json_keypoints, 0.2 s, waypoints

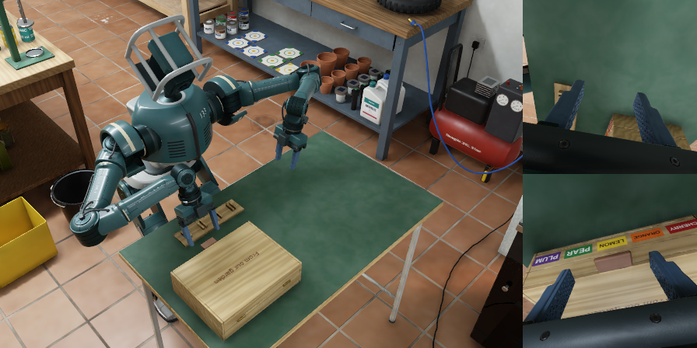R 390 -167 118, 34 1 -94, 1 100 1, 90. L 364 216 181, 0 -21 -98, 100 2 0, 59. Base. Camera 1342 -797 1333, -56 51 -65, 68 73 0
{"right": {"points": [349.4, -167.8, 231.2, 389.1, -221.5, 117.4, 390.1, -111.6, 118.9]}, "left": {"points": [363.5, 240.2, 298.7, 403.6, 216.2, 181.3, 324.2, 214.9, 181.3]}, "base": [0.0, 0.0, 0.000]}

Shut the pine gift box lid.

{"right": {"points": [347.8, -180.8, 257.7, 383.5, -234.5, 142.5, 384.6, -124.6, 144.1]}, "left": {"points": [363.6, 240.0, 298.6, 403.8, 216.0, 181.2, 324.4, 214.8, 181.1]}, "base": [0.0, 0.1, 0.000]}
